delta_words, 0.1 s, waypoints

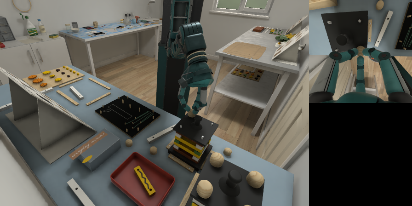R 146 336 445, 2 99 -12, -34 12 93, 13, tips 0 -15 153, 13 7 153, -12 7 152. Base. Camera 501, 2 58 81, 100 -3 0

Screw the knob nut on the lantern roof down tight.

R up 2 tipnear 1 ccw 10 tipleft 1 close 8t500503499i496497498m505498498 B500500501
